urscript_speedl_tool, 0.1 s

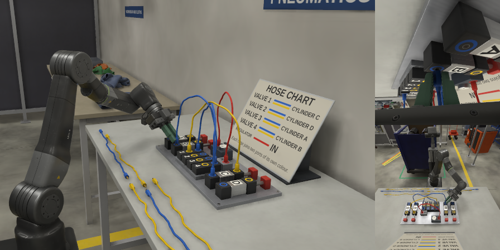R -42 475 1351, 59 68 -42, 59 -1 81, 13. Base. Camera 551, 0 30 95, 100 -2 0

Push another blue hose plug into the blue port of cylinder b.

speedl(in_tool([0.021, -0.001, 0.019, 0.00, 0.00, 0.00]), a=5)
rq_move(254)
set_base([0.000, 0.000, 0.00])
